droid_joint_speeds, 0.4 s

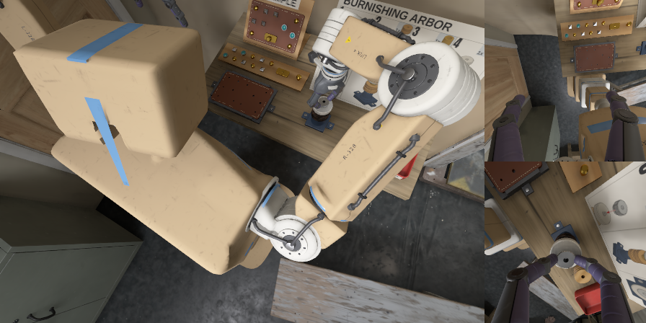R joints 132 13 -130 103 -54 32 -157, 394 -175 139, 0 0 -100, 89 -46 0, 24, tips 0 -19 145, 0 21 146. L joints 167 22 -132 100 -84 65 -126, 309 269 358, 0 0 -100, 0 -100 0, 126, tips 0 75 146, 0 -74 147. Torso joints 481. Base. Camera -3 -257 848, 16 26 -95, 53 -84 -14

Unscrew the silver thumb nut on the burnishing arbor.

[-0.03, 0.04, 0.06, 0.01, -0.06, -0.03, 0.36, 0.78, 0.000, -0.087, 0.043, 0.000, 0.118, 0.068, 0.00, 0.00, 0.00, 0.00, 0.00, 0.00, 0.00, 0.00, 0.000, 0.000, 0.000, 0.000, 0.000, 0.000, 0.000, 0.000, 0.000, 0.000]
